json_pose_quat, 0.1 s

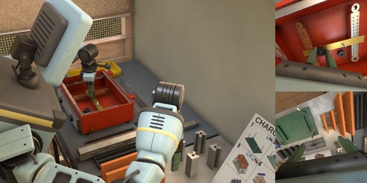R 477 -318 242, 0 0 -100, 0 100 0, 110. L 420 361 79, 0 0 -100, -40 -92 0, 29. Base. Camera 107 -1007 943, 32 79 -53, 93 -37 0
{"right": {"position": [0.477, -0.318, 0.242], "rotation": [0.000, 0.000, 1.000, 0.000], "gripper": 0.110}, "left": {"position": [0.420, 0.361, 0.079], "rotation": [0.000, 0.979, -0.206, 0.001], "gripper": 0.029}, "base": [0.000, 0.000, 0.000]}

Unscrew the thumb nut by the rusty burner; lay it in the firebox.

{"left": {"rotation": [0.000, 1.000, -0.023, 0.002], "gripper": 0.001}}
